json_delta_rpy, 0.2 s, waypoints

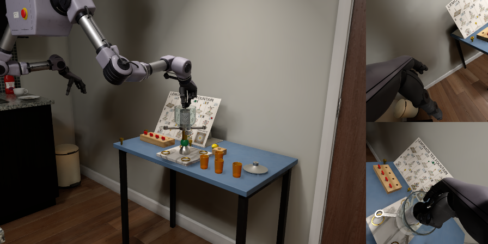R 492 -431 276, -1 -1 -100, 92 39 -1, 34, tips 15 22 124, 23 72 126, 5 71 125, -11 40 66, -27 38 59. L 346 343 269, 0 0 -100, -100 0 0, 96, tips 15 12 123, 26 -105 124, 5 -106 125, -16 -106 122, -40 -102 103. Base. Camera -673 -1414 562, 74 63 -24, 65 -76 1

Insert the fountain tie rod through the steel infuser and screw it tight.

{"right": {"position": {"x": 0.0, "y": 0.6, "z": 1.3}, "rotation": {"roll": 0.7, "pitch": -0.1, "yaw": 27.9}, "grip": 0.36, "thumb": {"thumb_x": -0.9, "thumb_y": -1.8, "thumb_z": 0.0}, "index": {"index_x": 0.3, "index_y": 0.0, "index_z": 0.0}, "middle": {"middle_x": 0.0, "middle_y": -0.3, "middle_z": 0.0}, "ring": {"ring_x": -0.2, "ring_y": 0.6, "ring_z": -0.4}, "little": {"little_x": -0.3, "little_y": 0.1, "little_z": 0.2}}, "left": {"position": {"x": 0.2, "y": 0.6, "z": 0.3}, "rotation": {"roll": 0.1, "pitch": 0.0, "yaw": 0.0}}, "base": {"forward": 0.1, "left": -0.2, "turn_left": 0.0}}
